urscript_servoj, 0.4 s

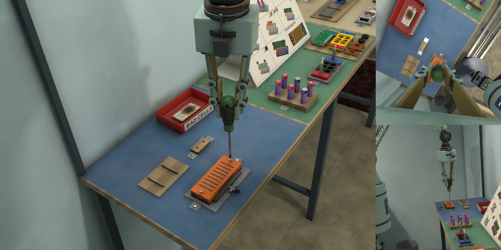R joints 2 30 129 0 21 67, 609 -19 205, 0 0 -100, -93 -37 0, 31. Torso joints 220. Base. Camera 186 601 771, 52 -58 -63, -78 -61 -8
servoj([0.0332, 0.5310, 2.2438, -0.0010, 0.3644, 1.1618])
rq_move(210)
set_torso([0.220])
set_base([0.000, 0.000, 0.0000])

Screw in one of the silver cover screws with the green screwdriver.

servoj([0.0337, 0.5308, 2.2459, 0.0018, 0.3627, 0.5046])
rq_move(255)
set_base([0.000, 0.000, 0.0002])
